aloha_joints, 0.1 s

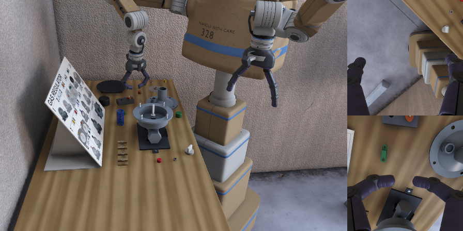R joints 105 38 -121 123 -69 0 14, 306 -282 121, -4 -6 -100, -93 38 2, 25, tips 0 -23 130, 0 19 131. L joints 137 31 -127 99 -75 36 -120, 398 294 320, 0 0 -100, 0 -100 0, 126, tips 0 75 146, 0 -74 147. Torso joints 550. Base. Camera 1215 617 714, -70 -52 -49, -62 78 5
[2.387, 0.545, -2.215, 1.731, -1.303, 0.630, -2.094, 1.00, 0.000, 0.075, 0.146, 0.000, -0.074, 0.147, 1.831, 0.659, -2.107, 2.142, -1.208, -0.001, 0.238, 0.20, 0.000, -0.023, 0.130, 0.000, 0.019, 0.131, 0.550, 0.000, 0.000, 0.000]

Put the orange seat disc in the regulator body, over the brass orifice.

[2.387, 0.545, -2.215, 1.730, -1.303, 0.629, -2.093, 1.00, 0.000, 0.075, 0.146, 0.000, -0.074, 0.147, 1.817, 0.751, -2.141, 2.174, -1.211, -0.044, 0.200, 0.17, 0.000, -0.023, 0.129, 0.000, 0.018, 0.131, 0.550, 0.000, 0.000, 0.000]
